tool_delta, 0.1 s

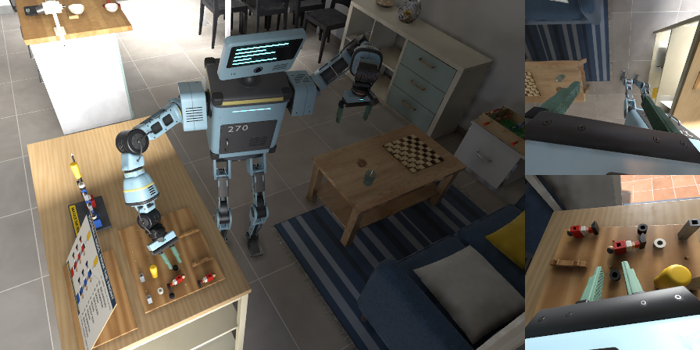R -256 1353 816, 50 69 -53, -72 0 -69, 33. L 432 889 1236, 0 100 0, -97 0 -25, 110. Base. Camera 1403, 5 71 70, 100 -8 0

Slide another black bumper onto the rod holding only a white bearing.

R486498514500500500500 L501500501500500500500 B500500500
